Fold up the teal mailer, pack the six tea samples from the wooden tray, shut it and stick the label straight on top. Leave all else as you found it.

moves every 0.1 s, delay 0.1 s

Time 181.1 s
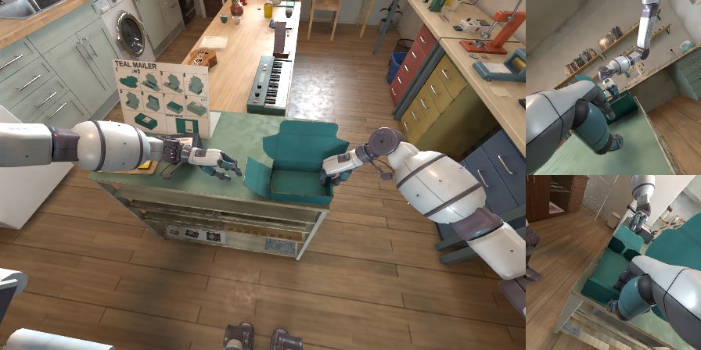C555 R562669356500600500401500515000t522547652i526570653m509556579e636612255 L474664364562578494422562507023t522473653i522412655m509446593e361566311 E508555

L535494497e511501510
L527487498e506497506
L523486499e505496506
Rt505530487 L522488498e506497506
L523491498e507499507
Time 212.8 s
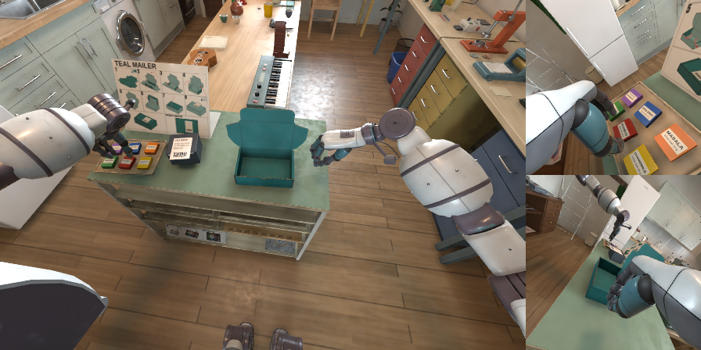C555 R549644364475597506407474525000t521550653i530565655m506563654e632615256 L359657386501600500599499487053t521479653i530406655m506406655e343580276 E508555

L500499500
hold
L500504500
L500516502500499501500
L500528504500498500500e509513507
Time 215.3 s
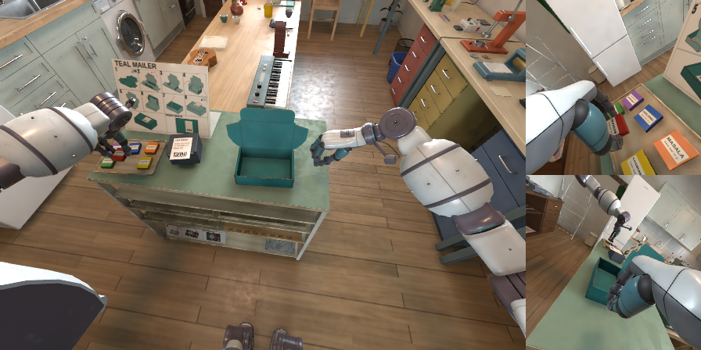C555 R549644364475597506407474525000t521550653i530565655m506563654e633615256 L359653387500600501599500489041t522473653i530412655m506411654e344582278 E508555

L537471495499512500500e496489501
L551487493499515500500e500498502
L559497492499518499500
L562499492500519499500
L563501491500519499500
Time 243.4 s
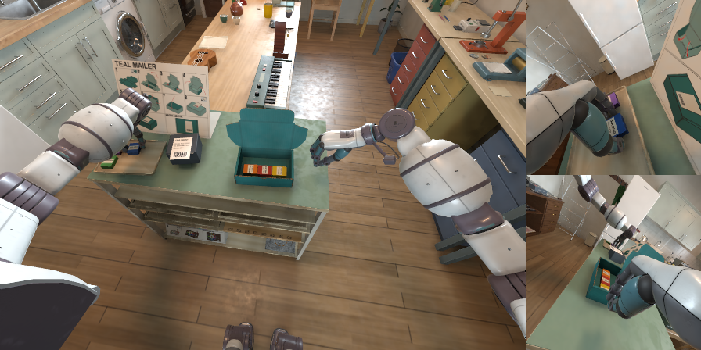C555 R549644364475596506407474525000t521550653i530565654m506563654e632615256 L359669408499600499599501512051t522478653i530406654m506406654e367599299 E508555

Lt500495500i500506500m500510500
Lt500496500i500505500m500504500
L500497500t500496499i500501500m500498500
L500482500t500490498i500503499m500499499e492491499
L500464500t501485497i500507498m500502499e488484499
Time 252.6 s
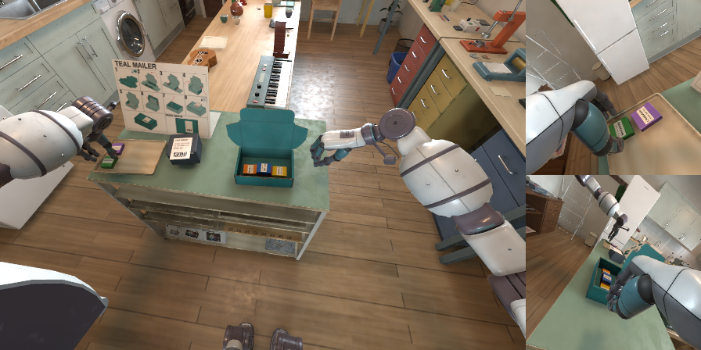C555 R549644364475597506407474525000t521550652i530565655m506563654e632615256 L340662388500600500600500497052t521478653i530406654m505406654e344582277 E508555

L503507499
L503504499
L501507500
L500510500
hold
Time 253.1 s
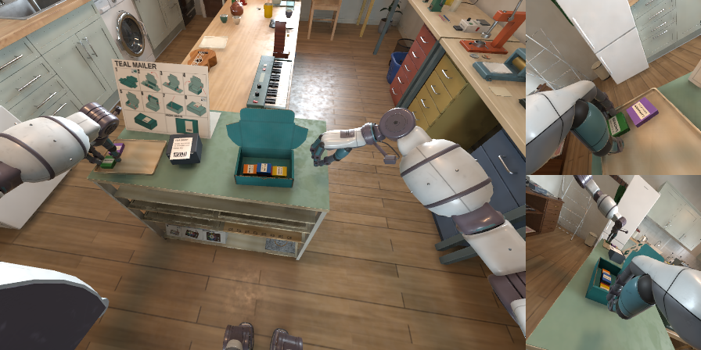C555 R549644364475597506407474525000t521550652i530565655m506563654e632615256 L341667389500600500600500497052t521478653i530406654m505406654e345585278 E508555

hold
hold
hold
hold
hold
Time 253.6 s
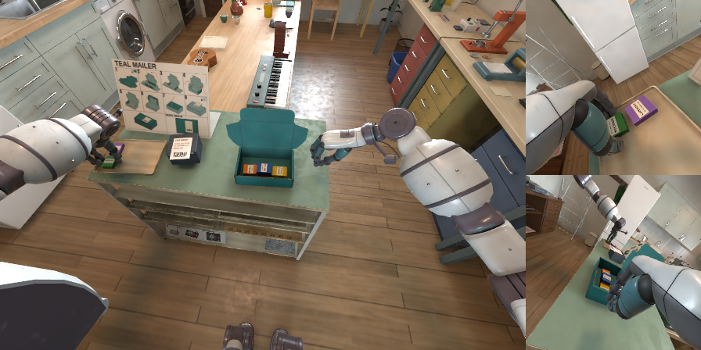C555 R549644364475597506407474525000t521550652i530565655m506563654e632615256 L341669388500600500600500497052t521478653i530406654m505406654e346585278 E508555

L501500500
hold
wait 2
Lt500496500i500503500m500503500
Lt500494500i500506500m500507500
Li500509500m500510500
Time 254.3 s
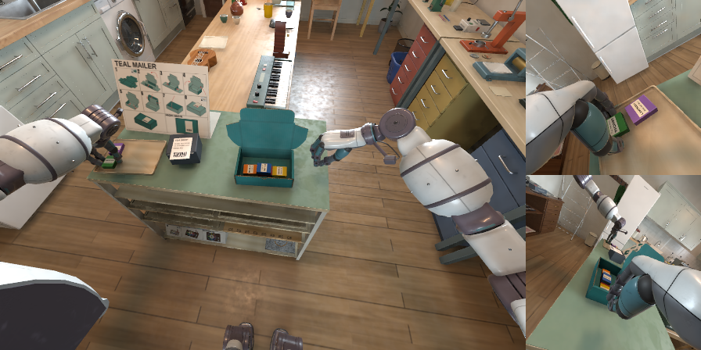C555 R549644364475597506407474525000t521550652i530565655m506563654e632615256 L342669388500600500600500497051t521478654i530407654m505406654e345585278 E508555

Lt500495500i500504500m500505500
Lt500497499i500499500m500499500
Lt501490498i500501499m500499499
Lt501485497i500506499m501502499
Li500509498m501505498
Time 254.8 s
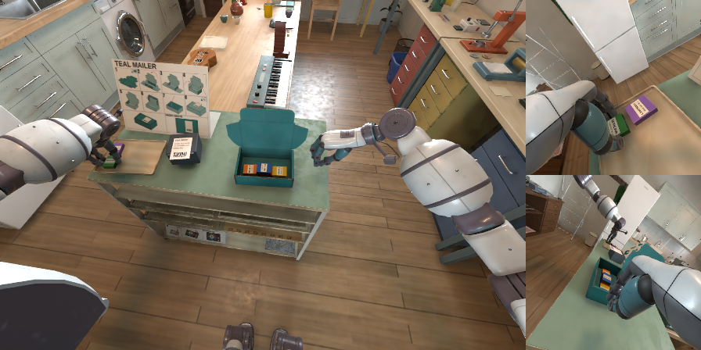C555 R549644364475597506407474525000t521550652i530565655m506563654e632615256 L342669388500600500600500497043t522473653i530410654m505410655e345585278 E508555

L500490500i500510498m500506498
L500473500m500507498
L502458500t501487498m500506499
L505450499500501500500
L516455498500504500500
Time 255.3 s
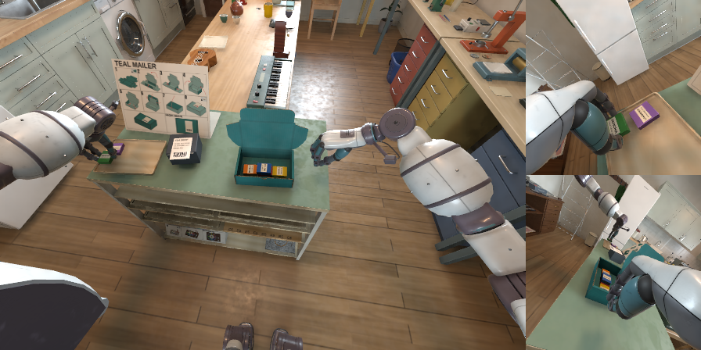C555 R549644364475597506407474525000t521550652i530565655m506563654e633615256 L342659388500600500600500497041t522472653i530411654m506411654e343581276 E508555

L532468496499508500500e493484497
L547484494499512500500
L555494494499515499500
L559500493499516499500
L560501493500516499500
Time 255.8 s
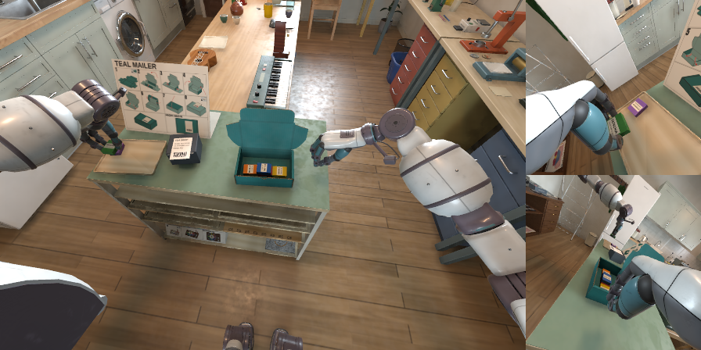C555 R549644364475597506407474525000t521550652i530565655m506563654e632615256 L360644386499600500598501480041t522472653i530411654m506411654e340575275 E508555

L561501493500515499500
L560501492499515499500e508510509
L560501492499516500500e509511510
L560500493500516500500e511513511
Rt501503500 L561502493500516499500e513516512
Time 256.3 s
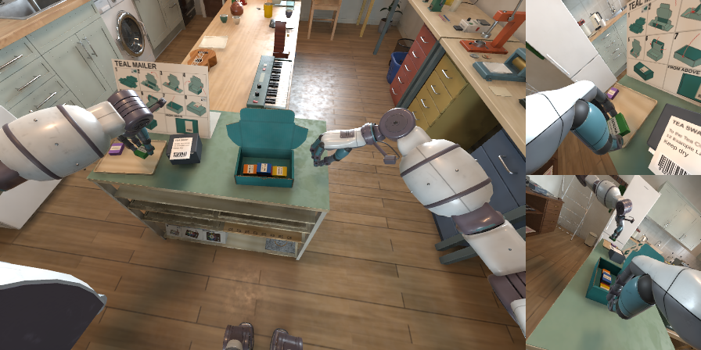C555 R549644364475597506407474525000t521550652i530565655m506563654e632615256 L393644381499600500588501452041t522473653i530411654m506411654e344581278 E508555

L560501493499516499500e515517514
L560501493499515499500e517518515
L560501493500515499500e519518516
L560501492500516499500e520518517
L560501493500516499500e522519518
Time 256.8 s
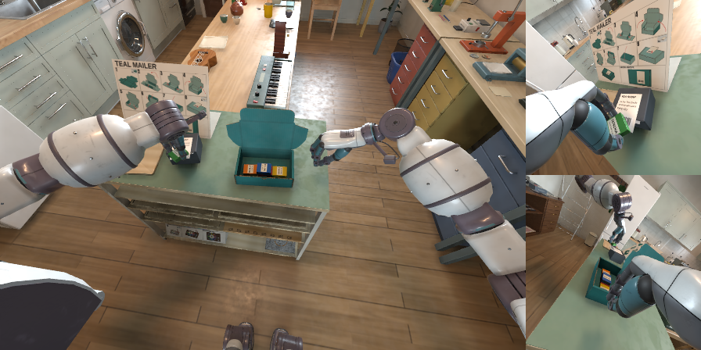C555 R549644364475597506407474525000t521551653i530565655m506563654e632615256 L426644377500600500570500429041t522473653i530411654m506411654e353591287 E508555

L560501494500516499500e525518519
L559501495500515500500e527517520
L560503496500515500500e530517521
L560503498500516499500e531516521
L560503499499516499500e532515521
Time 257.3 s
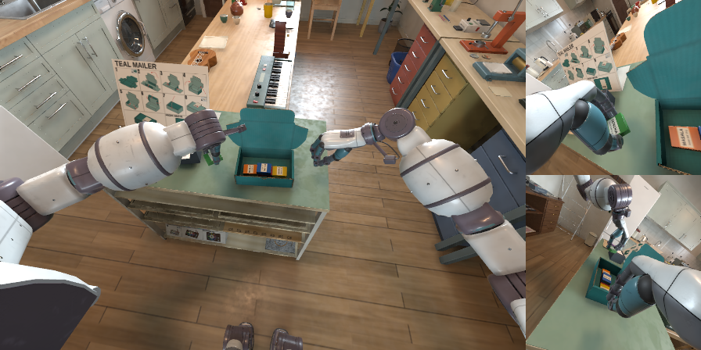C555 R549644364475597506407474525000t521551653i530565655m506563654e632615256 L458645374499600500546501411041t522473653i530411654m506411654e368601297 E508555

Rt501502499 L560503499500516499500e534514521
L560503500500516499500e535512521
L560504500500515499500e536510520
L560503501500515499500e537508520
L560503501500516499500e537507519
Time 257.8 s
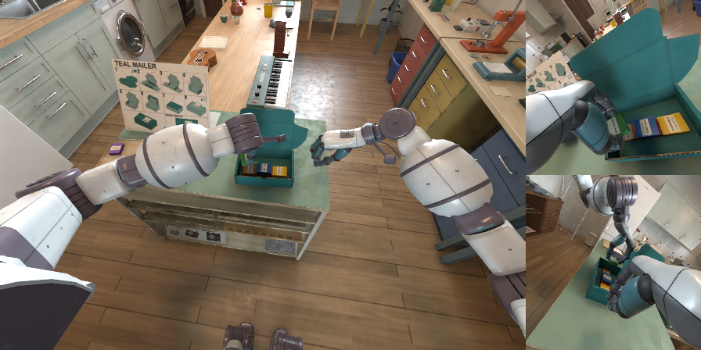C555 R549644364475597506407474525000t521551653i530565655m506563654e632615256 L491647373499600500518500402041t522473653i530411654m506411654e387607309 E508555

L556506500500515499500e535506516
L548508500501513499500e530506512
L534516501501509499500e521507505
L517529501500505499500e510510496
L505533501e503511492
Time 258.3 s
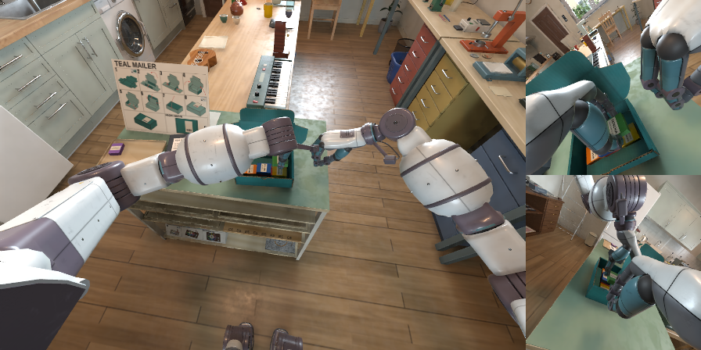C555 R549644364475597506407474525000t521551653i530565655m506563654e632615256 L518651373499600500493500400041t522473653i530411654m506411654e405611317 E508555

L499529501e499510491
L496521501e497507493
L494510501e494502495
L494506500
hold
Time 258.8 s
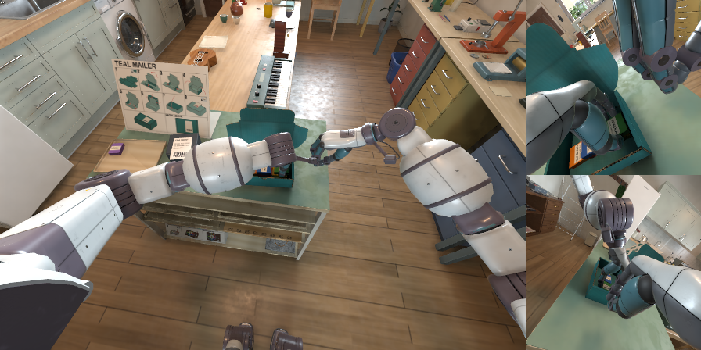C555 R549644364475597506407474525000t521551653i530565655m506563654e632615256 L519663373500600500492500400041t522473653i530411654m506411654e405615314 E508555

hold
hold
Lt501490498i499506499m500504499
Lt500496500i500502500m500501500
Lt500501500i500499500m500499500
hold
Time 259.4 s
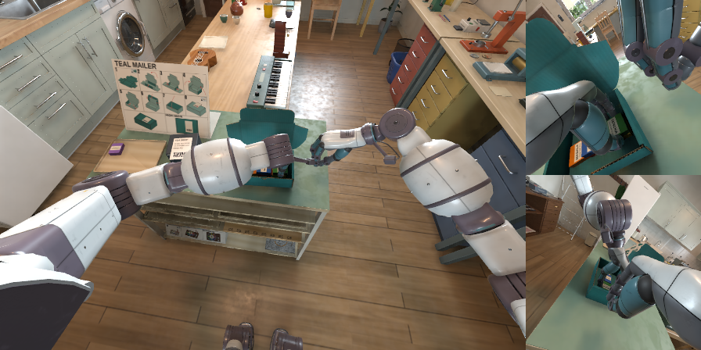C555 R549644364475597506407474525000t521551653i530565655m506563654e632615256 L519664373500600500492500400042t522473653i530411654m506411654e404615313 E508555

Lt500501500i500499500m500499500
Li500499500m500499500
Lt500503500i500497500m500497500
Lt500504500i500496500m500496500
Li500497500m500497500
Li500499500
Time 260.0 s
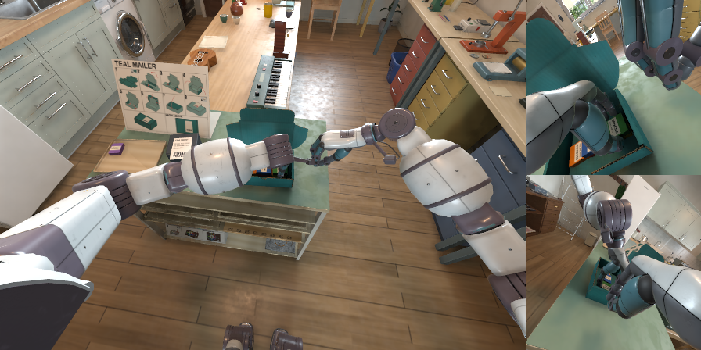C555 R549644364475597506407474525000t521551653i530565655m506563654e632615256 L519664373500600500492500400049t521477654i530407654m506407655e404615313 E508555

L500497500
L500482499
L498465499
L491462499500498500500e493486508
L480469499500494500500e487487504
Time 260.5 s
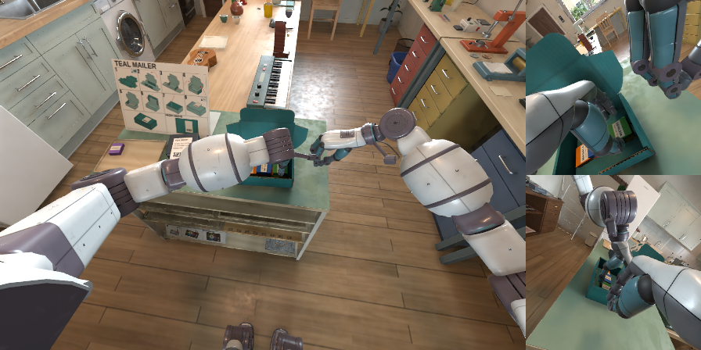C555 R549644364475597506407474525000t521551653i530565655m506563654e632615256 L518656373500600500492500400053t521479654i530406654m506406655e404613315 E508555

L462481500500489500500e476491494
L446492501499486501500e466493486
L437496501499484501500e462493481
L436496501500483500500e462492480
L437497501500482500500e463490479
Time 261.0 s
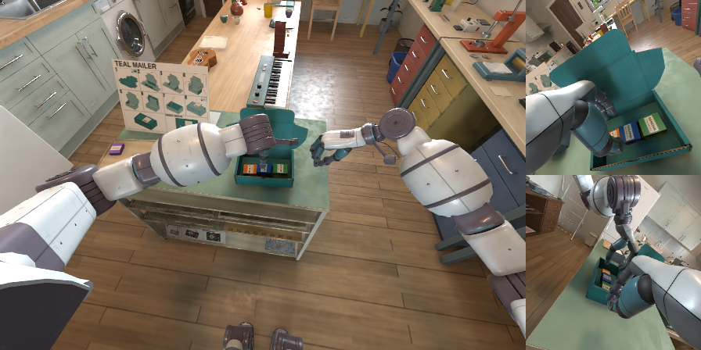C555 R549644364474596506407474525000t521551653i530565655m506563654e632615256 L496647373500600500512500401053t521479654i530406654m506406655e389608310 E508555

L437498501499482501500e465489479
L437497502499482501500e466487479
L436498503500482501500e467486479
L436498505500483501500e469485480
L437498508499483501500e472484481
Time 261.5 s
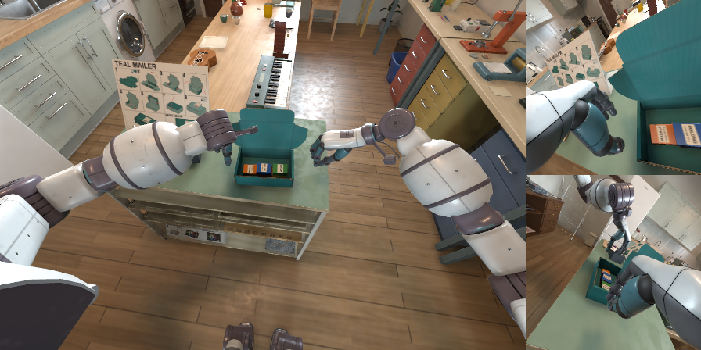C555 R549644364474596506407474525000t521551653i530565655m506563654e632615256 L462645375501600500544500410053t521479654i530406654m506406655e369601299 E508555

L438499511499482501500e476484483
L438498514500482501500e479484485
L439500515500483501500e481486487
L439500516500483501500e483486488
L439499516500483501500e486487490
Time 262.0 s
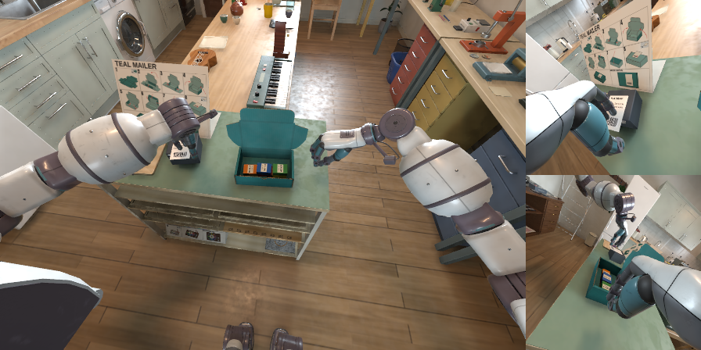C555 R549644364475596506407474525000t521551653i530565655m506563654e632615256 L428644381501600500571499429053t521479654i530406654m506406655e356593289 E508555

L439498516500483501500e488488491
L439500515500483501500e490490493
L439499516501482501500e492490495
L440499516501483501500e495492497
L440499516500483501500e497493499
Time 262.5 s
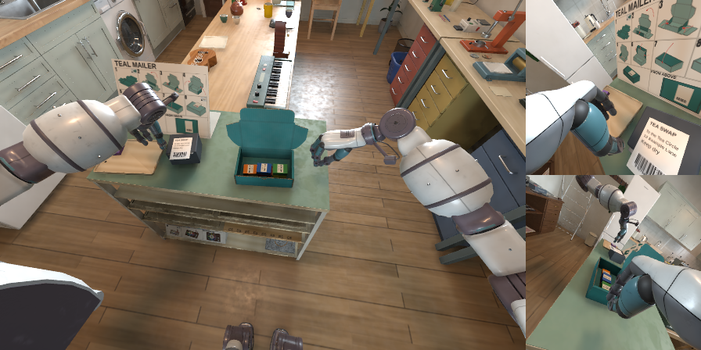C555 R549644364475597506407474525000t521551653i530565655m506563654e632615256 L395644390501600500590499456053t521479654i530406654m506406655e350586285 E508555

L439500515500483501500e499495502
L439500515500483501500e500496504
L439500515501483501500e503498507
Rt500502499 L440500516501483501500e505499510
L445506515501485501500e508501512
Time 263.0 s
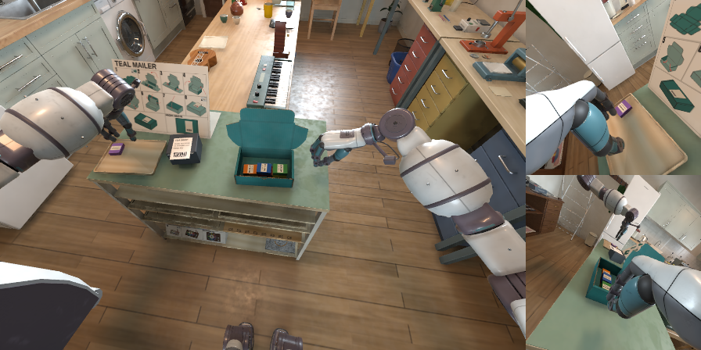C555 R549644364475597506407474525000t521551653i530565655m506563654e632615256 L362644399501600499599499487053t521479654i530406654m506406655e349584286 E508555

L452516512500487501500e510505513
L466526510501492501500
Rt501502500 L479534506
L492523503501500502500
L498508501
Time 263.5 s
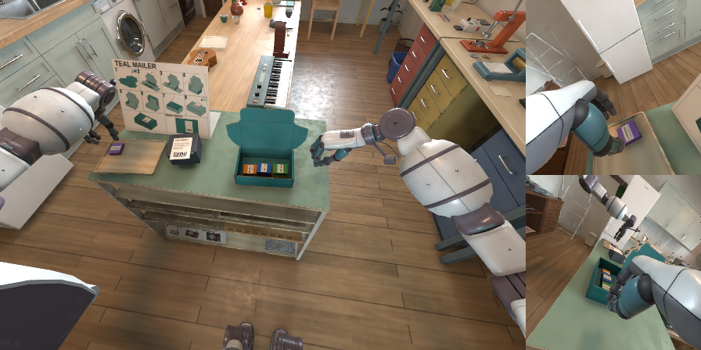C555 R549644364475597506407474525000t520550652i530565655m506563654e632615256 L340654405502600499600498506053t521479654i530406654m506406655e354587292 E508555

hold
hold
hold
hold
L504511503500502500500
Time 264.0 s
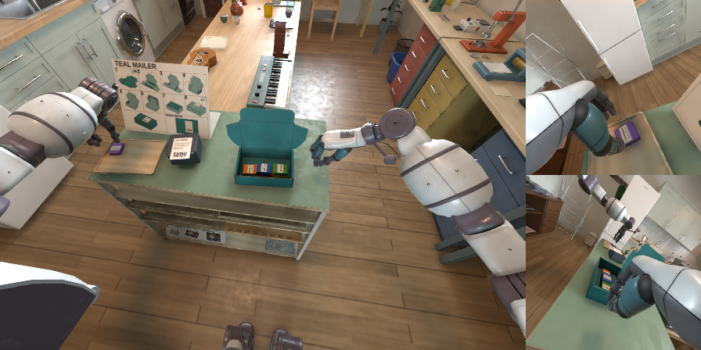C555 R549644364475597506407474525000t521550653i530565655m506563654e632615256 L339656405500600500600500506053t521479654i530406654m506406655e355588292 E508555

L507521504500503500500
L506524503
L502519502500501500500
L502511501
L504505500
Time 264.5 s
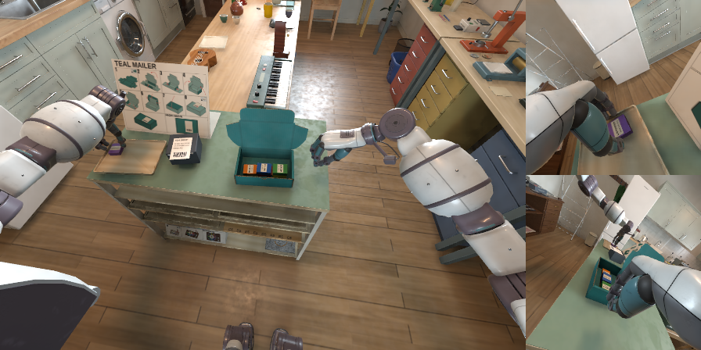C555 R549644364475597506407474525000t521550653i530565655m506563654e632615256 L341665406500600500600500503053t521479654i530406654m506406655e358591293 E508555

L503504500
L501509499
hold
L500503501
hold
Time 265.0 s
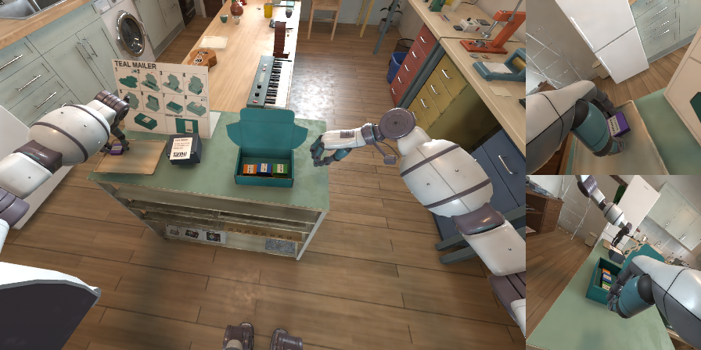C555 R549644364475597506407474525000t521550653i530565655m506563654e632615256 L342669406500600500600500503053t521479654i530406654m506406655e359593293 E508555

hold
Lt500497500i500501501m500502500
Lt500494500i500504501m500506500
Lt500494500i500508500m500509500
Lt500494500m500505500
Ri500497499 Lt500500499i500503500m500501500
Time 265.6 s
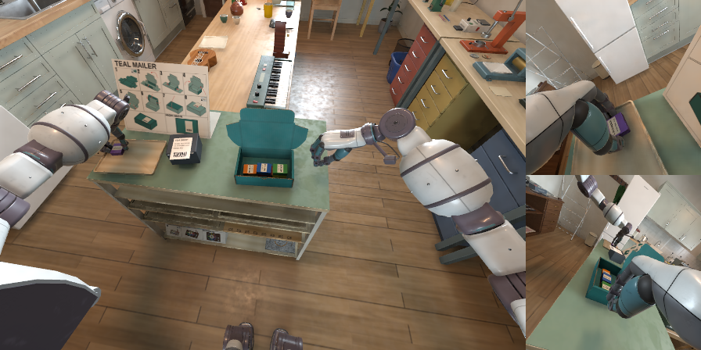C555 R549644364475597506407474525000t521550653i530565655m506563654e632615256 L342669407500600500600500503044t522474654i530409655m506410655e359593293 E508555

Lt500493498i499503499m500501499
Lt501488498i499507499m500503499
Lt501484497i499510498m500505498
L500497500
L500482500m500506499
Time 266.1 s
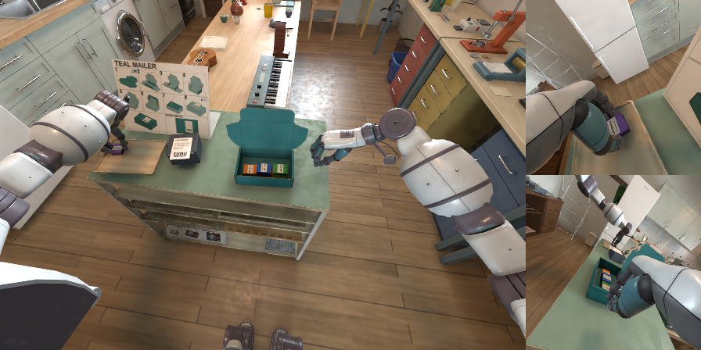C555 R549644364475597506407474525000t521550653i530565655m506563654e632615256 L342669407500600500600500503041t522473653i530411655m506411655e359593293 E508555

L500465500i500510498e489484498
Rt501503499 L502451499e486478497
L506448498500502500500
L518456495499506500500
L531469492499510499500
